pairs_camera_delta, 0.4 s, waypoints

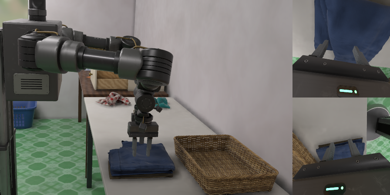R -19 214 1298, -7 97 24, -98 -2 -21, 42. L -28 184 1542, -6 97 24, 17 25 -95, 78. Base. Camera 666, 6 -97 -24

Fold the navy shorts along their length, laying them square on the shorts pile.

R: position x=+17 y=+7 z=+54 rotation rx=+0.0 ry=+0.2 rz=-0.4 grip=-8 | L: position x=+20 y=+2 z=+20 rotation rx=+0.0 ry=+0.0 rz=+0.0 grip=-12 | base forward=+0 left=+0 turn_left=+0.0
